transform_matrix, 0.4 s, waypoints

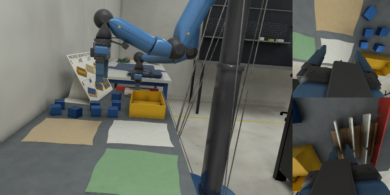R 377 -241 835, 0 0 -100, 2 -100 0, 28. L 511 342 1021, 0 0 -100, 0 -100 0, 94. Base. Camera 347 1302 1193, -2 -97 -25, -100 0 7
right matrix: 1.000 0.023 0.001 0.377 0.023 -1.000 0.001 -0.241 0.001 -0.001 -1.000 0.835; gripper: 0.028
left matrix: 1.000 0.000 -0.001 0.511 0.000 -1.000 0.000 0.342 -0.001 0.000 -1.000 1.021; gripper: 0.094
base: 0.000 0.000 0.000

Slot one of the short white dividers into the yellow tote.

right matrix: 1.000 0.023 -0.001 0.377 0.023 -1.000 0.000 -0.241 -0.001 0.000 -1.000 0.835; gripper: 0.000
base: -0.001 0.000 0.000
